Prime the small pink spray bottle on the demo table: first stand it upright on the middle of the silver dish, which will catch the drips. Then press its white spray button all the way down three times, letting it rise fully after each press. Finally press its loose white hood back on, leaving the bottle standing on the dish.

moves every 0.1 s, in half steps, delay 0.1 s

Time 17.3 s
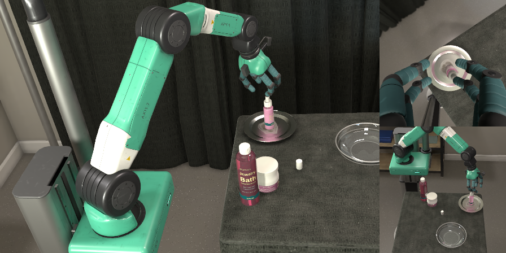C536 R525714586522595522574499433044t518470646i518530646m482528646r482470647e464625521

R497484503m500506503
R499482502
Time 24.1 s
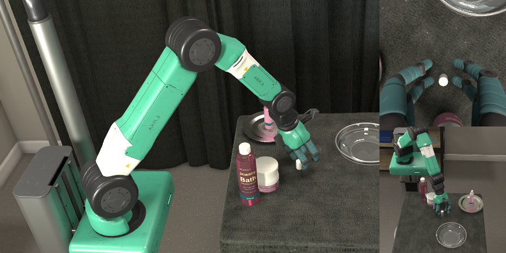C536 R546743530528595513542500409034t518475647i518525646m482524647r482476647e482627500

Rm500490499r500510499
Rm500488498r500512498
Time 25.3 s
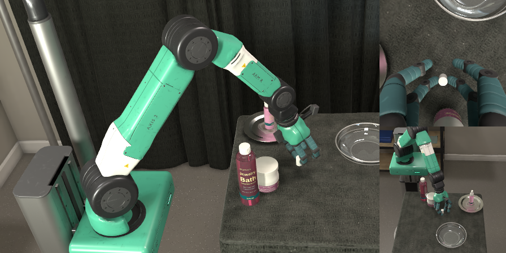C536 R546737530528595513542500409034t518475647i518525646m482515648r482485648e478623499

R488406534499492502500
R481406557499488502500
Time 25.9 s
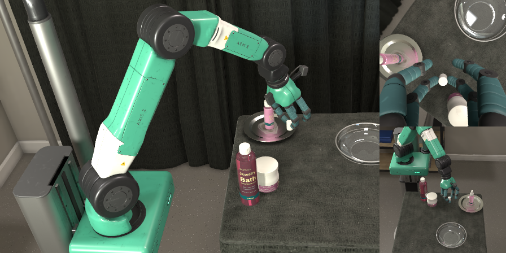C536 R541714544527595516552500414034t518475647i518525646m482515648r482485648e468617501

R467464603500478500500
R465474600500480500500
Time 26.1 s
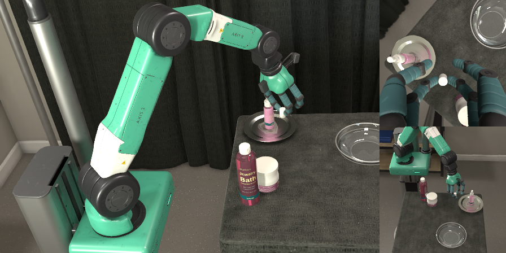C536 R536709557525595519560500420034t518475647i518525646m482515648r482485648e465618506

R467484595500482500500
R473498580500484500500
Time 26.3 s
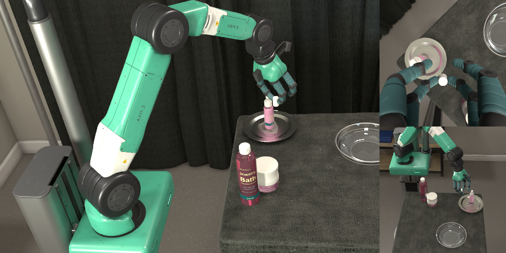C536 R533707567524595520565500424034t518475647i518525646m482515648r482485648e464619510

R478506565502488501500
R487510542502492501500
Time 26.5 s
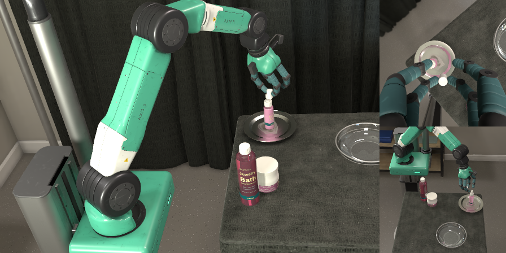C536 R531706573523595521568500426034t518475647i518525646m482515648r482485648e464620512

R490508526
R495506513500498500500
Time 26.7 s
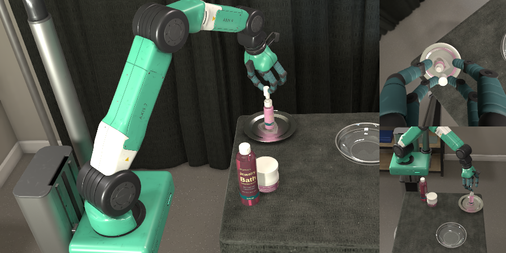C536 R529707578522595522570500429034t518475647i518525646m482515648r482485648e464622515

hold
hold
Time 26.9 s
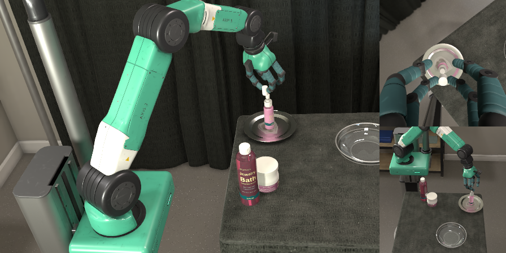C536 R528708580522595522570500429034t518475647i518525646m482515648r482485648e464622516

hold
R502500501
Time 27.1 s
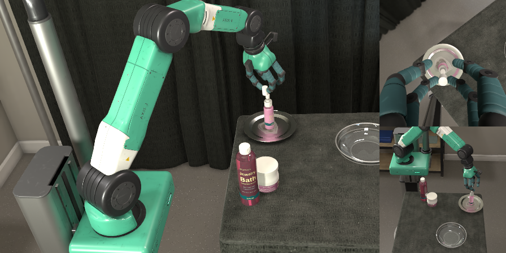C536 R529708580522595522571500429034t518475647i518525646m482515648r482485648e464622516

R504500506
R508502507
R507502509
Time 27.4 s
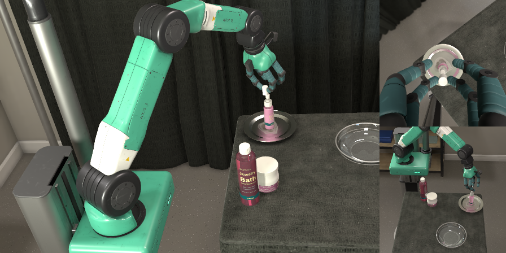C536 R529708580522595522571500429034t518475647i518525646m482515648r482485648e465623517

R508504507
R506506507
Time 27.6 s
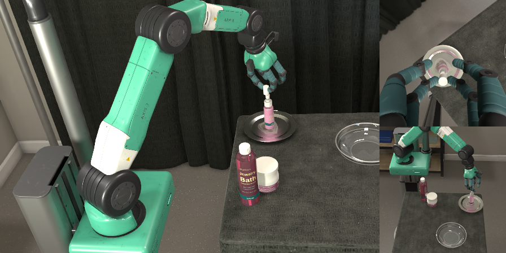C536 R530708581522595522571500429034t518475647i518525646m482515648r482485648e466624517

R505510504
R501510503
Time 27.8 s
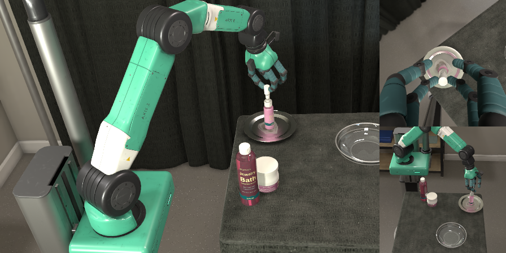C536 R530709582522595522571500429034t518475647i518525646m482515648r482485648e466624518

R500512500
R500512500
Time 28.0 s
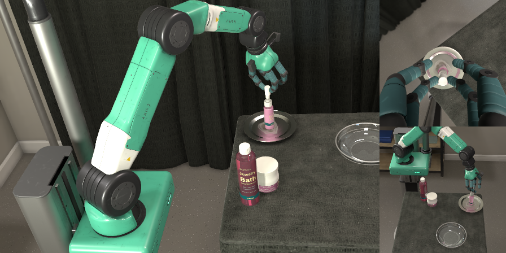C536 R531710582522595522571500429034t518475647i518525646m482515648r482485648e466625518

R500512500
R500512500
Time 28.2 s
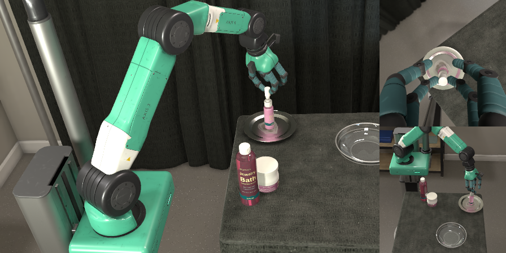C536 R531711582522595522571500429034t518475647i518525646m482515648r482485648e467625518

R500512500
R500512500
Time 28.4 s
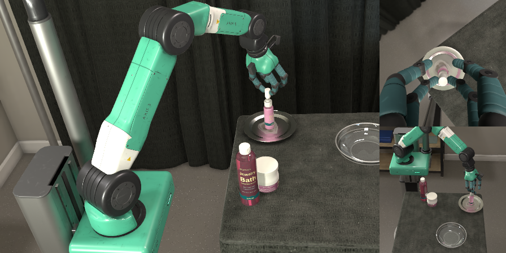C536 R531712582522595522571500429034t518475647i518525646m482515648r482485648e467625518

R500512500
R500512500
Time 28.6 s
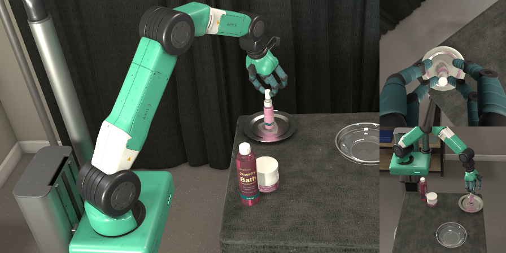C536 R531714582522595522571500429034t518475647i518525646m482515648r482485648e467626519

R500508500
R500504500
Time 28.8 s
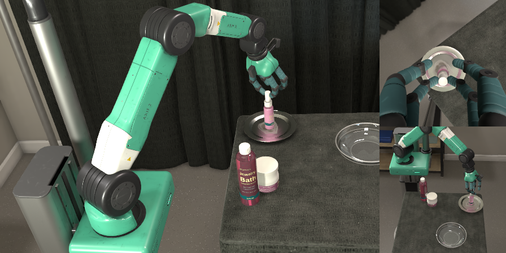C536 R531715582522595522571500429034t518475647i518525646m482515648r482485648e467626519

hold
hold
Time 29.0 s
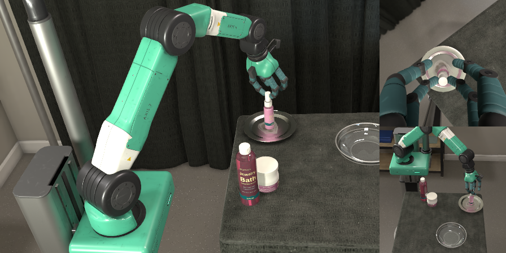C536 R531715582522595522571500429034t518475647i518525646m482515648r482485648e467626519

Rm500494498r500506498
Rm500499500r500501500
Rt500498500i500502500m500502500r500498500
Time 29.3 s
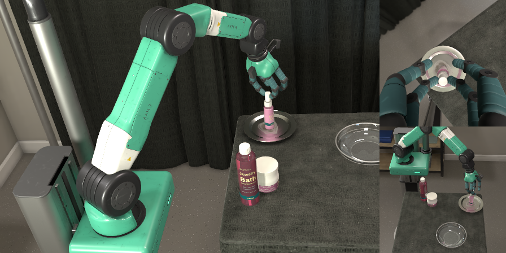C536 R531715582522595522571500429034t518475647i518525646m482515648r482485648e467626519

Rt500495500i500505500m500504500r500496500
Rt500497500i500503500m500504499r500496499
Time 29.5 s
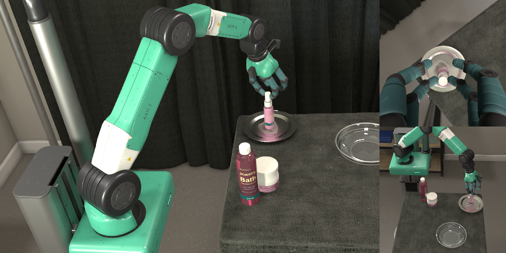C536 R531715582522595522571500429036t518474647i518526647m482517648r482483648e467626519

Rt500501500i500499500
Ri500498500m500509499r500491499
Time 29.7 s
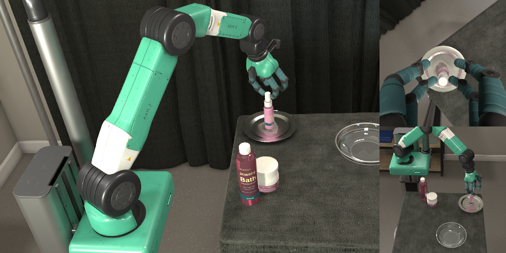C536 R531715582522595522571500429041t518472647i518528647m482519647r482481647e467626519

hold
Rm500506500r500494500
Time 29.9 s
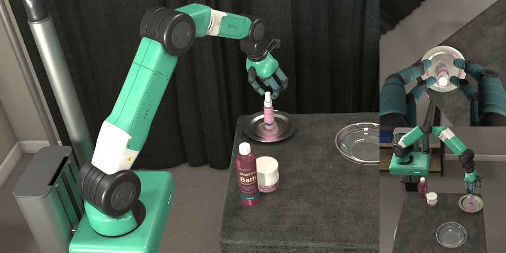C536 R531715582522595522571500429037t518474647i518526647m482524647r482476647e467626519

Rm500502500r500498500
hold
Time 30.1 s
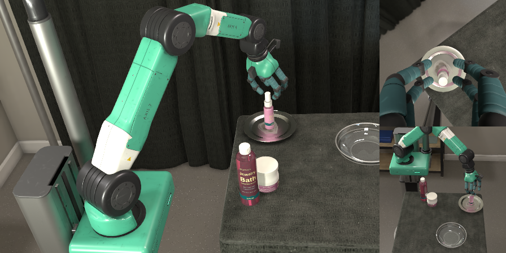C536 R531715582522595522571500429037t518474647i518526647m482526647r482474647e467626519

hold
R500496500
R500488500
R499478502
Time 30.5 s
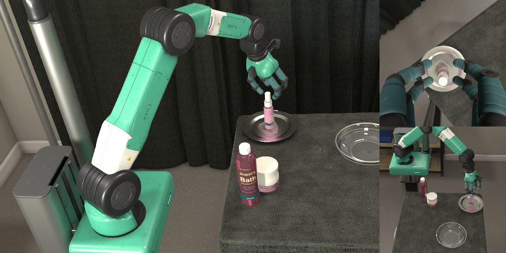C536 R531715582522595522571500429037t518474647i518526647m482526647r482474647e467626519

R497468503500498500500
R494468504
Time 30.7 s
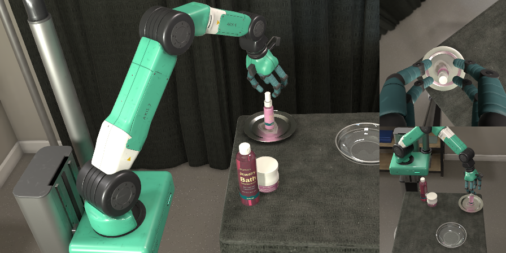C536 R530711582522595522571500429037t518474647i518526647m482526647r482474647e467625518

R491478507500498500500
R491492507500498500500
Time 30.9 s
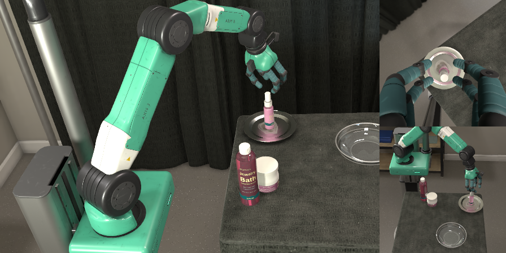C536 R530709582522595522571500430037t518474647i518526647m482526647r482474647e466624518

hold
hold
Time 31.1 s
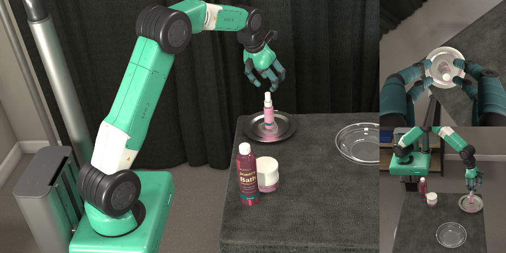C536 R529708583522595522572500430037t518474647i518526647m482526647r482474647e465624518

hold
R491502507500496500500
R484504513500494500500
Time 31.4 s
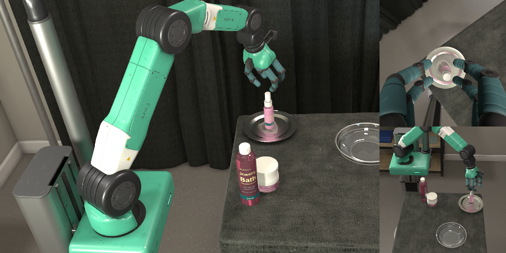C536 R529708583522595522572500430037t518474647i518526647m482526647r482474647e465624518

R481506517
R485510512
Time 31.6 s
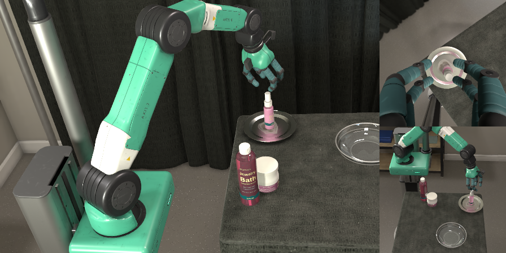C536 R527709585521595523574500432037t518474647i518526647m482526647r482474647e464624519

R492514505
R497516501
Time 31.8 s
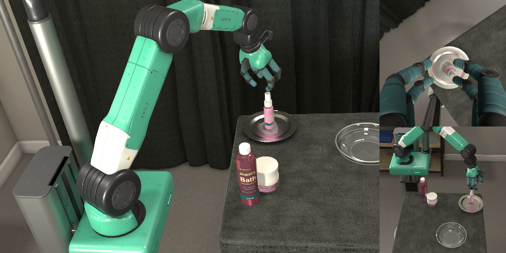C536 R526710586521595523574500432037t518474647i518526647m482526647r482474647e464624520

R501516498
R501514498
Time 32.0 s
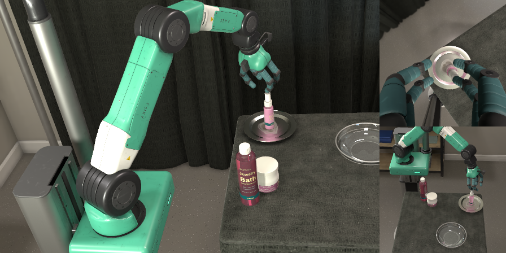C536 R525711586521595523574500432037t518474647i518526647m482526647r482474647e464625520

R503516499m500501500
R502516501m500502501
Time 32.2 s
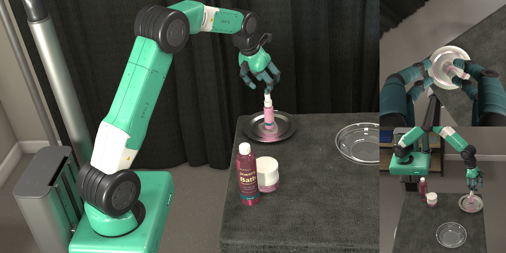C536 R525712586521595523574500432037t518474647i518526647m482524646r482474647e464625520

R502516501
R500514500m500504503
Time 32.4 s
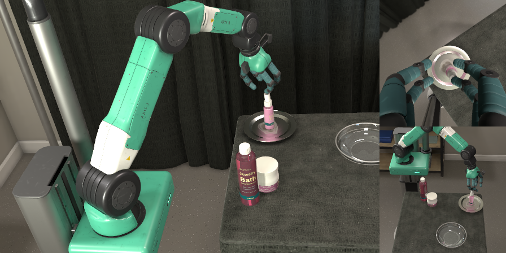C536 R526712586522595523574499432037t518474647i518526647m482523645r482474647e465625520

Rm500505503
Rm500506503
hold
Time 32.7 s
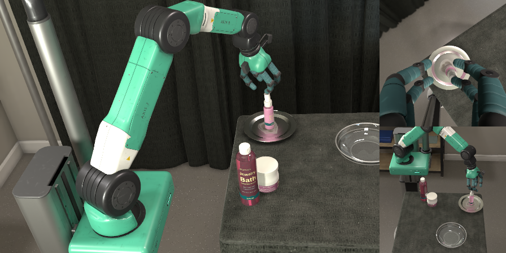C536 R526712586522595522574499432037t518474647i518526647m482523645r482474647e465625520

R499512502t500488500i500512500m500520503r500488500
R499508502m500523503
R499502502m500525503
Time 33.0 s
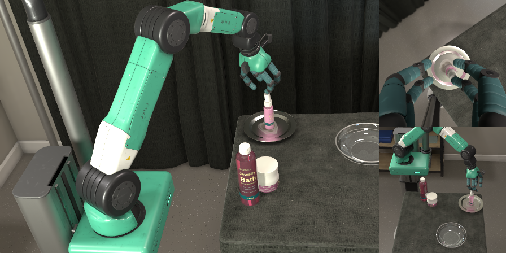C536 R526712586522595522574499432047t518468647i518531647m482527645r482469647e464625520

R499500502m500520502
R501498504m500511500
